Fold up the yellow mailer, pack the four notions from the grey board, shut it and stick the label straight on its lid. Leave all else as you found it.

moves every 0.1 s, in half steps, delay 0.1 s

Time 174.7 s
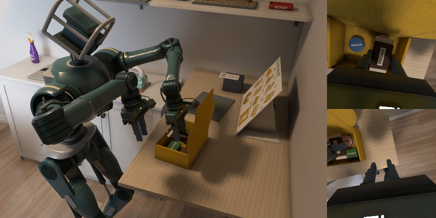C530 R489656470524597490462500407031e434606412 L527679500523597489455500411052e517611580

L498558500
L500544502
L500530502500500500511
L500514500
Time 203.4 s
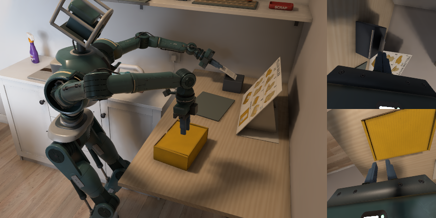C530 R529660486506600497545500589024e455601460 L597665667585541467538409485000e476634688

L462474420504502513500
L461486413504502511500e489474502
L462492411502502509500e496488501
L461492413502500509500e500488498
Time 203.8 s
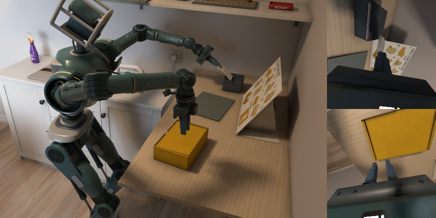C530 R529660486506600497545500589024e455601460 L589658651581550468546413481000e473624689

L462490411502500509500
L460490411502502509500
L462492411502502509500
L462492411504502511500
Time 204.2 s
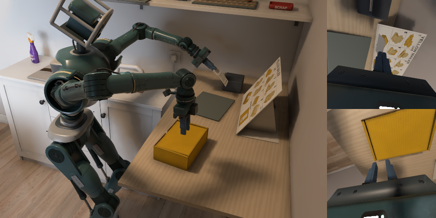C530 R529660486506600497545500589024e455601460 L580656632577555468551417478000e474621688

L462490411504502511500e523470474
L460490411502502509500e524466470
L460494411502502509500
L460496411503504507500
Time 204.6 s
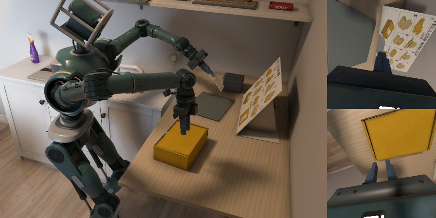C530 R529661486506600497545500589024e455601460 L571654613573561469556421476000e478615683

L462500411
L462502411498502500500
L460504411496502497500e530480457
L460504409497502495500e532478451
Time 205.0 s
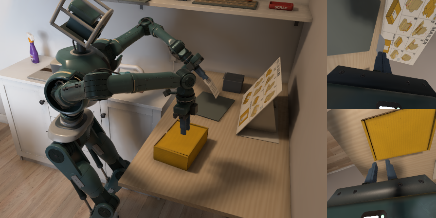C530 R529660486506600497545500589024e455601460 L563654594571563468558423474000e485610675

L462506411499502496500e535482445
L462506411498502498500e535488442
L460504411498502498500e534488437
L460504411497502495500e531488433
